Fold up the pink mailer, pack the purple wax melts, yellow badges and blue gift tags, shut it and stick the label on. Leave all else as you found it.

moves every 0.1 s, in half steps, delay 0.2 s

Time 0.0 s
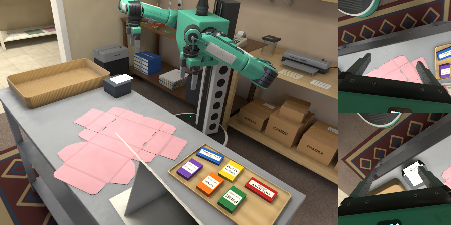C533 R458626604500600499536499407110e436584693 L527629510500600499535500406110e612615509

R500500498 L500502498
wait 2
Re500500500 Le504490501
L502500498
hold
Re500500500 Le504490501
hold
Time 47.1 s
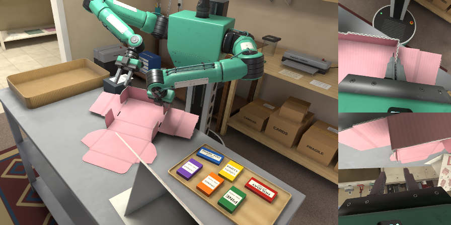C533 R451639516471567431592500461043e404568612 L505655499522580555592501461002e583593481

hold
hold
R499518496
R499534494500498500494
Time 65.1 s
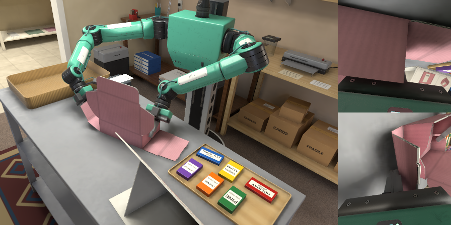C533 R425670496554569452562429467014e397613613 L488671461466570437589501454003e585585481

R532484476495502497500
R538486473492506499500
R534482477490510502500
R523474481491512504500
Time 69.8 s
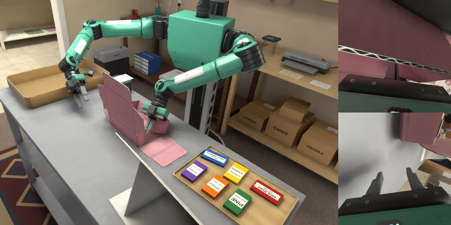C533 R409660504544561434558424470056e394610630 L485671463466570438587499451002e581586482

R500490502 L496504501510504498500
R501472508 L493494503517506495500
R503452516e497472525 L495488505526504489500
R504440522500500500497e497466527 L501484508532500484500e502486502
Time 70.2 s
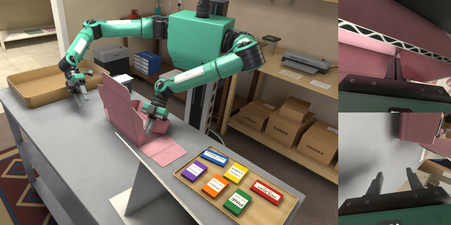C533 R409659504544561434558424469056e394610630 L484670464466573441586499450002e581585482

R502432522501500506500 L506482513533498482500e497474507
R502434522500500512500 L510484519536496483500
R509436525500502520500 L513484526536494483500
R513438526499502529500 L516486530536494483500
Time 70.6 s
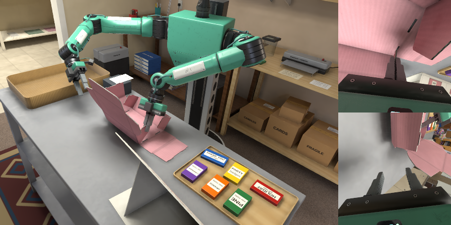C533 R410643509541562434561427469053e393602638 L485666467478590463586501450002e581579483

R524444530498502533500 L516490534536494483500
R533452537498504533500 L519494535535496481500
R544464539500504531497e505466540 L519496537535496481500
R550472540500502531500 L519498537536494483500
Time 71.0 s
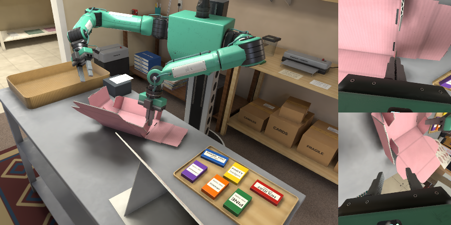C533 R414631516527568432574440469053e394596644 L488663474489598485589503454002e581580483

R552476539500502533500 L521498535536494483500e494512499
R554480537500502533500 L519500535536494485500
R560486529498502531500 L518502531536494485500
R567496520498504531500 L517506527536494483500
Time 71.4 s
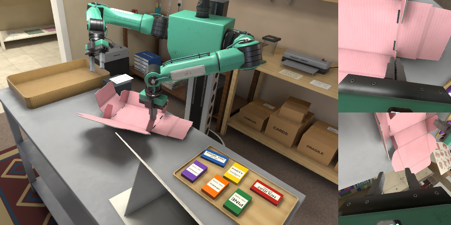C533 R425625525508572431585459468050e395590651 L492662482502599511591503458002e580584483

R570508505500504533500 L514506522536496485500
R570518493500502533500 L511508516536496485500
R568526485500502533500e506464409 L508512509538496485500
R566526484498502531500 L505514503536498485500
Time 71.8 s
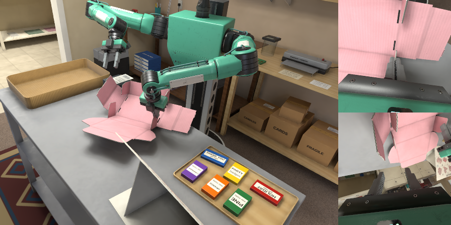C533 R441624528487570430592483466050e395584642 L496662488513590541593504463002e577593482

R554520486498502525500 L502514498528500489500
R537516491499502516500 L499512494519500492500e473522507
R519510494499502508500 L497508494509500496500
hold
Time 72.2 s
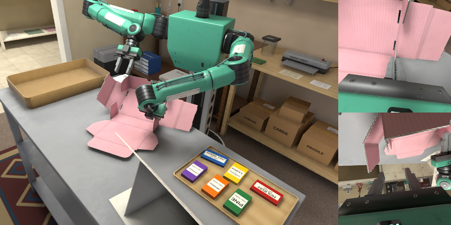C533 R452628526474566430593499464050e397579627 L496665489520579559593504464002e572600483

hold
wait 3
R500500498
hold
hold
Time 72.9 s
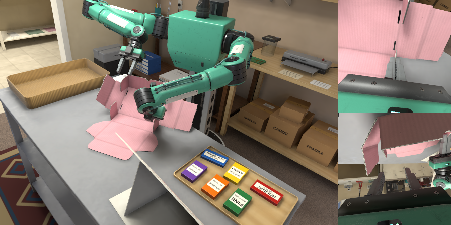C533 R454629526472565430593501464050e398578622 L496665488520577561593504464002e569601484

hold
R498516498496500503500
R494532499493500503490
R491550498489500504500
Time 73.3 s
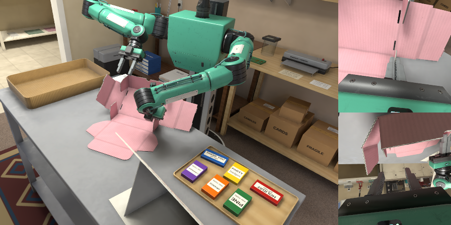C533 R454629526472565429593501464050e398578622 L496665488520577561593504464002e569601484

R489560498487500505486
R491554498489500504500
R494540499491500504470
R498520498
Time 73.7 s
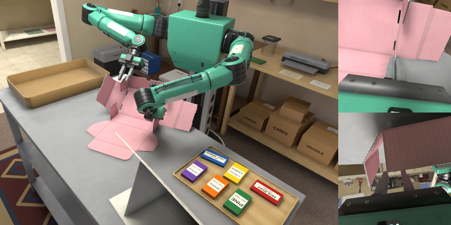C533 R452640526470558424593501464030e396586621 L496665488521577561593504464002e569601484

R500508498
hold
L500506498500500500534
R499502496
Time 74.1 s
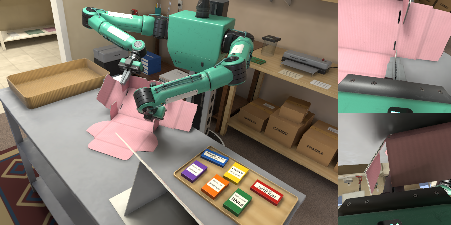C533 R451643526469555422593501464002e396591621 L496665488521577561593503464002e569601484

hold
hold
R500502498502500500500 L500502498502500500520
R499508494509500496500 L500500498509500496500
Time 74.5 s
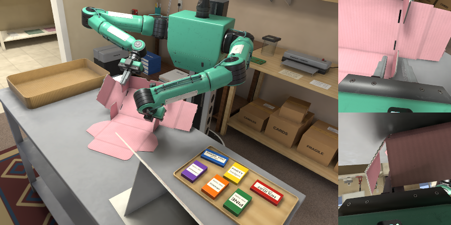C533 R451643526469555422593501464002e396591621 L496665488521577561593503464036e569601484

R496516489521500494500e508474486 L498500498517500493500
R495524485536500487500 L495498497513500495500
R495530485546502483500 L497498496
R497532486550500483500 L497496496
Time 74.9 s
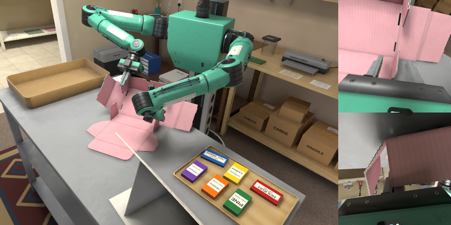C533 R450646524473568432593501464002e397586619 L496665488523571567593503464056e566605485

R498532488549500481500 L495496497
R496528489549500481500 L495496497
R493520485549500481500 L495498497
R489508472549500481500 L495498495
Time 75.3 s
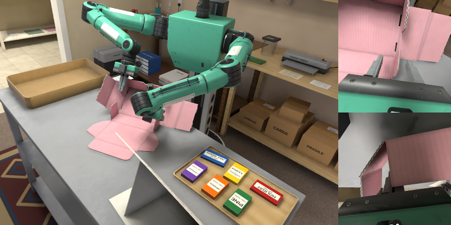C533 R450652522482588457593501464002e399582614 L495664488523570567593503464056e565604485

R487498462547500481500 L495498495
R489498465538500485500e527496438 L497498496
R493500475526500489500
R497500486513500495500 L500500498
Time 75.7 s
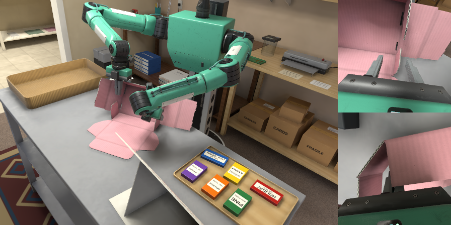C533 R447652516496600491593501464002e404581601 L494663487523570567593503464056e564604486

R499502494506500499500
hold
hold
hold
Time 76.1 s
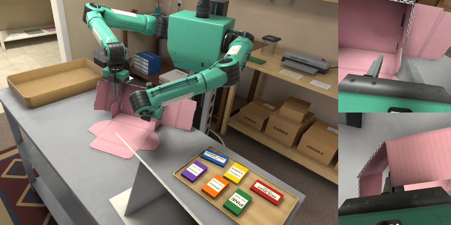C533 R447652513499600500593501464002e407581595 L494662487523570567593503464056e564604486

hold
R496504491509500496500 L502508502500500500496
R495508483519500492500 L503514506500500500489
R491512473526500489500 L505518505
R488514468532500488500 L507516507500500500493
R488516468534500488500 L510512510
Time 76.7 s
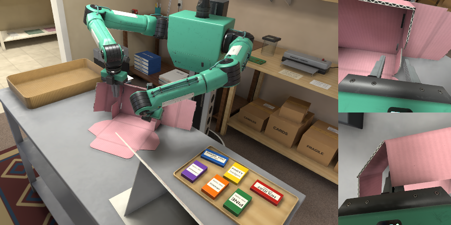C533 R445653511504599512594501465002e410583588 L495664489523571567593503464045e565605485

R488516468534500488500 L508508511500500500496
R491514475529500491500 L506504509
R495512483521500492500 L505502505500500500466
R496508491
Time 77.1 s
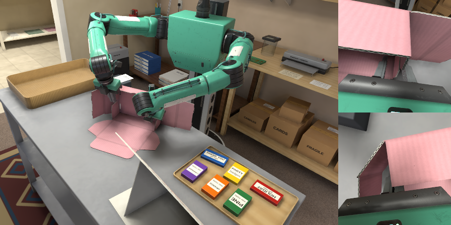C533 R443655505512593534594500465002e417588577 L496666491523571567593503464034e567605484

hold
R500504498
R500504498500500502534
hold
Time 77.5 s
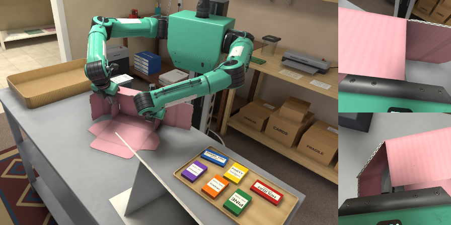C533 R443656504515590540594500465002e421591572 L497666491523571567594503465002e569605484

hold
hold
R500500498 L498500498
R495494493496502501500 L495498493493500503500
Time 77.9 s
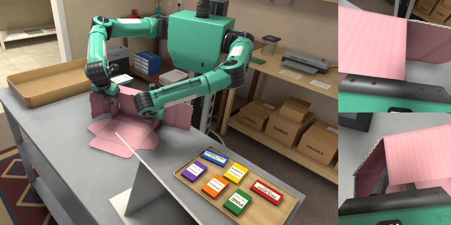C533 R443656503514590540594501465036e421591571 L497666491523571567593503464002e569605484

R491486483493502503500e498496502 L494494487485502507500e506472499
R485474474487502505500e502476502 L490490481476502511500
R481464465485502505500 L486488478468504514500
R476454460483504507500 L485488476466504514500
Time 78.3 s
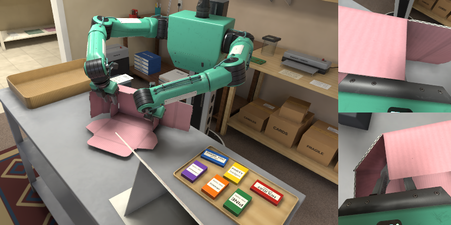C533 R441654501513592537593501464036e421591572 L496665490521576561593503463002e569602484

R478452459483504507500 L485490474466504514500
R477448464483504507500 L485492474466502514500
R475444466481504508500 L485494476466502516500
R471444473481502508500 L485496476466504516500e518462501
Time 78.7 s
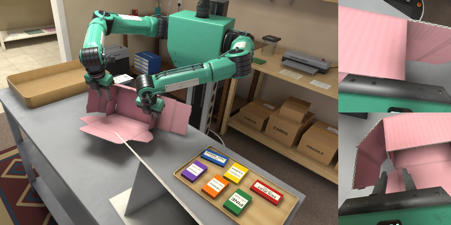C533 R437643493509597524592501462036e422584571 L493662485514591538592503460002e572593483

R462444481480502504500 L485498474466504516500e514464501
R452458495476504492500 L485502474466504516500e516470501
R442470507472506483500 L485506474466504516500e514474501
R439488520469506477500 L485508474466504516500e513476502
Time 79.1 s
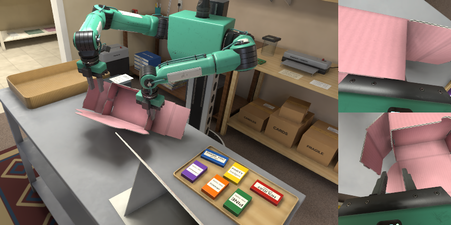C533 R430631488507599509592498460036e422578574 L490661480503599513590503457002e576585483

R438500526469506477516 L485510474466502516500e511478502
R436510530469508477500 L487512472466502516500e509480502
R438516530469510477500 L487516472466504516500e507484503
R440530529469510477500 L486518470467504518500e503486504
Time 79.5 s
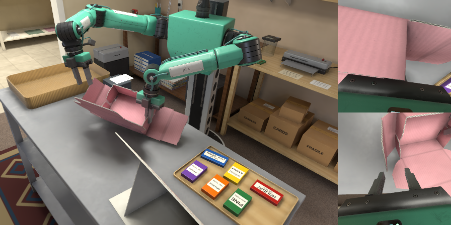C533 R416628493522597486587474459052e409581590 L486662474492599488589502455002e578580484

R448544526469510477500 L486520470467504518500e498492502
R469566520471512477500 L486522468466504516500
R495586515471514477500 L486524468466502516500
R519598513471514477500e479570571 L492526481467502518500
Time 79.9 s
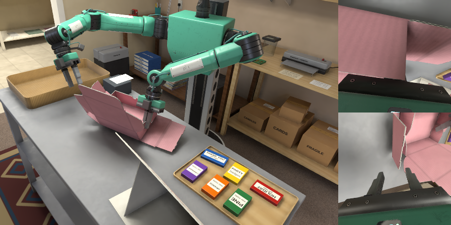C533 R404637500537584460576448461052e397595613 L483666468478589461587501452002e578577485

R533596514471512477500e488564565 L500526498467502518500
R534582510478510482500 L503522506474502515500
R523560504485508486500 L501516504482500512500
R512532498493504493500 L502510498491500506500
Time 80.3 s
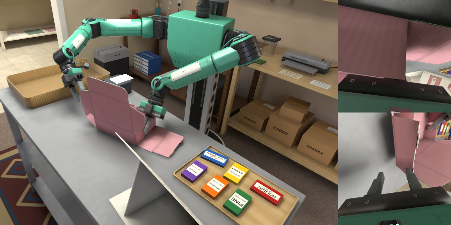C533 R409657503545567441563430467052e394609627 L482671467467575442587501450002e577581484

hold
R500502498500500500500
hold
hold
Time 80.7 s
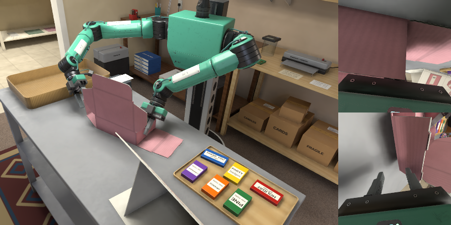C533 R411661503545564438560427469052e394612628 L482672467465571439587501450002e577583484

hold
R526508499500504500500 L500508498
R549512499500508500500 L500512498e503518495
R557512487 L502514498e507528493
R556510471 L502518498e509530492
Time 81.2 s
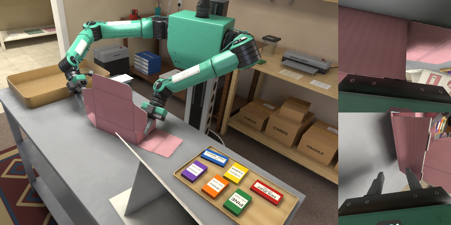C533 R414662504544564437559426468052e394611629 L482672467465571439587501450002e578584483

R555510465
R547506469502500500497
R538498473 L502518498500500498500
R529494478502500502496
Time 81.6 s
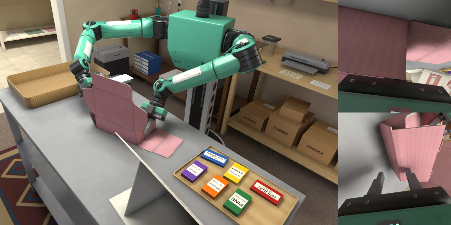C533 R426662499543563436559426467053e395611623 L482672467465571439587501451002e579586482

R523492480
R521494482
R521496482499504506500
R519500482499508514500e501456484
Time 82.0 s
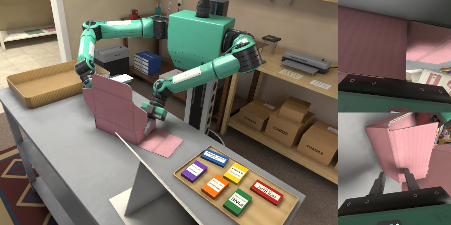C533 R431661495543564436559427466046e395609620 L482672467465571439587500450002e579586482

R517506485506510533500e510420464
R512512490516510554505e520400443
R508516490522508565500e533406425
R504520489522508563500e540426419
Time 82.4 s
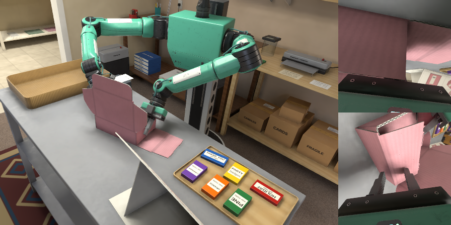C533 R436660492527572436569439461049e398595611 L482672467465571439587500450002e579586482

R501514492514506540500
hold
R495506497503500504500 L500518498
R495506497
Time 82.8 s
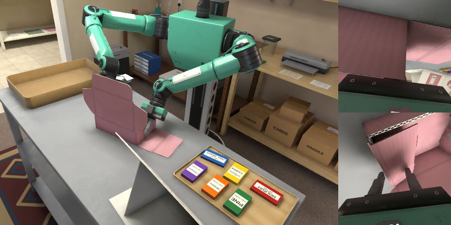C533 R438662491497583444583471452051e403585600 L482672467465571439587500451002e579586482

hold
R497508496501502504504
R497520496507502525500
R499532494510502545500
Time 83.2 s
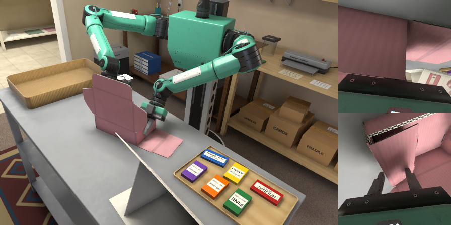C533 R437662491497583445583472453051e403585600 L482672467465571439587500451002e579587482

R501534492510502541500
R497534494507502529492
R492532499505500515500
R488528502503500506496
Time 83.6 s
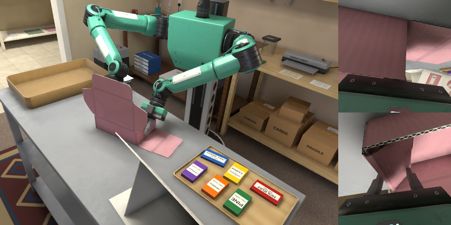C533 R437668490474582449587496450055e409583589 L482672467465571439587500451002e579587482

R490520502
R492514501502500500492
R490510502
R488506502500500500485
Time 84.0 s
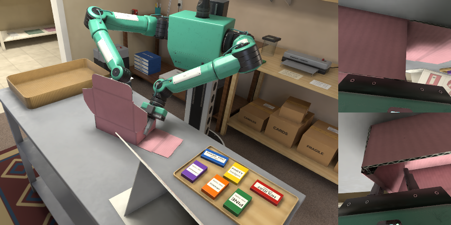C533 R436672491471582451587501450036e409585588 L482672467465571439587500450002e579586482

R487504505
R485504505500500502490
R486504503502502502490
R492504499502502502493
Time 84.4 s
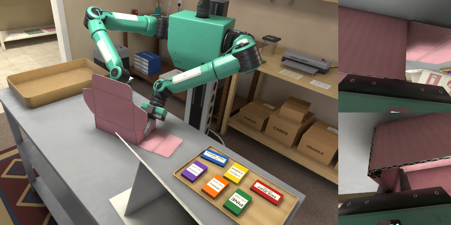C533 R434672492472582450587500451017e408585591 L482672467465571439587500450002e579587482

R492504499502502502494
R496506499502502502495
hold
hold
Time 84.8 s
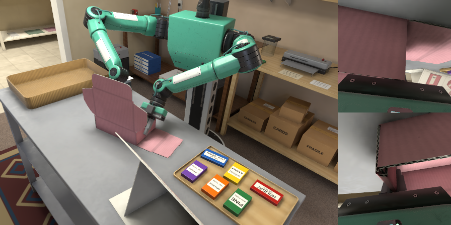C533 R433672493472582450587500451009e408585591 L482672467465571439587500450002e579587482

hold
R494506499502502502507
R493516495
R493526493
R491536494
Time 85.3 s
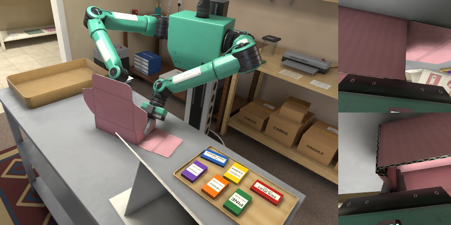C533 R433672493472582450587500451009e408585591 L482672467465571439587500450002e579587482

R491542494e504512489
R491538494
hold
hold
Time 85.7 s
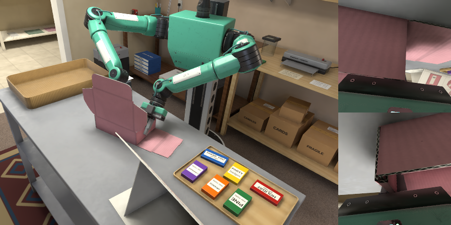C533 R433674492471582450587501451010e408586590 L482672467465571439587500450002e579587482

R493542493 L502508500500500500528
R492550491 L505498505
R492550491 L514474522
R492546491498502502490 L521452535e521456504
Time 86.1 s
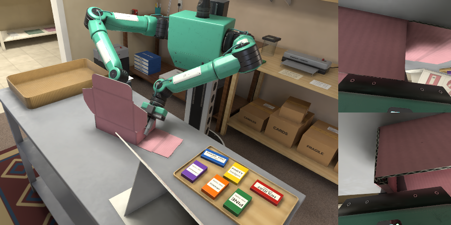C533 R433675492472583451587501451010e409586589 L483672467465571439587500451017e579587482

R493528495 L524446542e523450506
R495510497 L525446536502500500493e526452507
R495506497 L517438505506500501500e538450507
R497502496 L513432471514502501492
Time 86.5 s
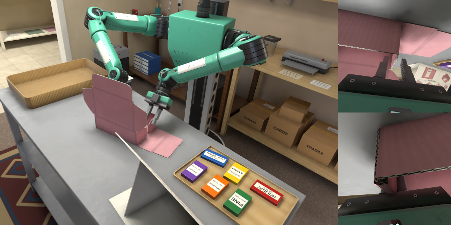C533 R433675492472583452587501451009e409585589 L489660476465571439587501450024e585577483

R495488497 L528454444525506505500
R493472493 L548488430536508510494
R490462490 L561508422543510512500e617528493
R486464488 L561516426543510512496e603534497
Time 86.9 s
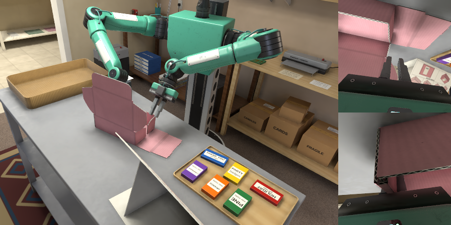C533 R432673492471582451587501450009e408585590 L493650469461578451585510449010e596572483

R475470488 L560520428541510513500e589546500
R473482489 L558526430541510513495e573560499
R478492490 L555540433543510512500
R484498491 L544556443541512513500
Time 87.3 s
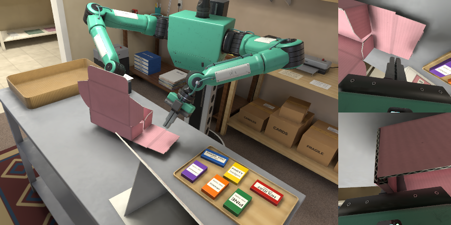C533 R428665490470582451587502450009e408581592 L507653453450584479579534450000e619580482

L522578467539512511500
L501588492534510510500
L490578502519504505500e479552494
L489556504506502501500
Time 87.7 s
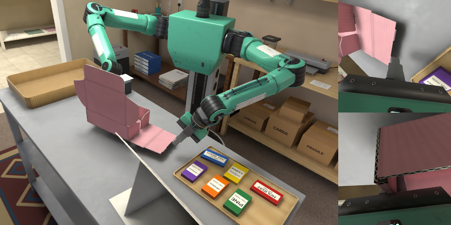C533 R426664489470582451587502450009e408580592 L515668443442581511571557459000e624603481

R498502500 L493530503500500500500
hold
hold
hold
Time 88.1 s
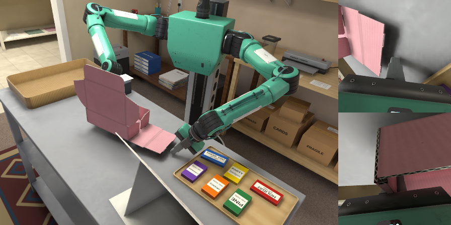C533 R426664489470582451587502450009e408581593 L514676444441580514570559460000e622607480

hold
hold
hold
L498504498
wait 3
L471504507506502511500
L446506518512502520500
R498504498 L442508525511500516500
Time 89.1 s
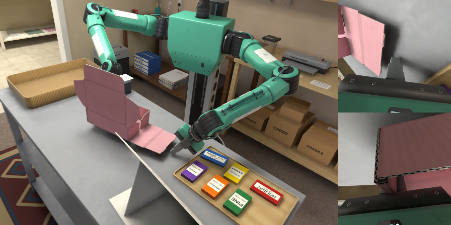C533 R426664489470582451587502450009e408581593 L513676444441580513571558460000e622606480

L446500528506500511500e477510498
R504506497 L445492533503500507500
R513512494 L441490535503502506500
R511526492 L454494527
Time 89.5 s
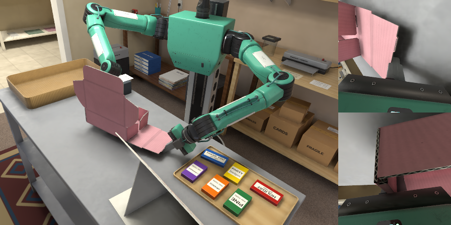C533 R424665490469582452586504450009e408580593 L503676447433572519563569464000e618612480

R510536490493498495500 L460496524
R512546490 L458500526
R514550487 L458506526
R505530493 L469490518500500502500
